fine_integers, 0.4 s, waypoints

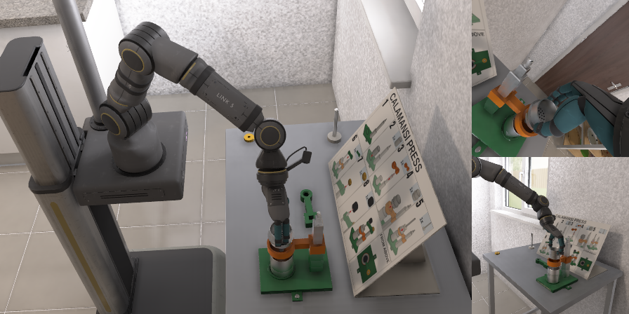R 422 -319 985, 0 0 -100, 0 -100 0, 43, tips 13 11 105, 18 66 105, 3 66 105. Base. Camera 383 -985 1896, -4 70 -71, 100 -1 -8
42222,-31851,98519,-31390,-15,-14,4283,1302,1097,10463,1827,6638,10500,321,6641,10510,0,0,0

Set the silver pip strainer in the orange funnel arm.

42257,-31778,97323,-31424,-110,-96,2877,1380,2272,10348,1788,5877,10406,338,6191,10421,6,-16,3
